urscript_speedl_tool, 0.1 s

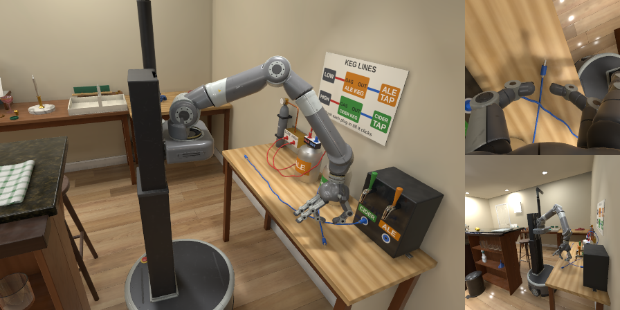R 416 756 887, -4 97 -22, -100 -2 7, 25, tips 0 -26 157, 30 125 157, 0 23 160, -30 125 157. Base. Camera 1610, 2 47 88, 100 -4 0

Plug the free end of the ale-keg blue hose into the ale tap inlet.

speedl(in_tool([-0.004, 0.003, 0.034, -0.07, 0.00, 0.10]), a=5)
rq_move(213)
set_thumb([0.000, 0.000, 0.000])
set_index([0.000, 0.000, 0.000])
set_middle([0.000, 0.000, 0.000])
set_ring([0.000, 0.000, 0.000])
set_base([0.000, 0.000, 0.00])
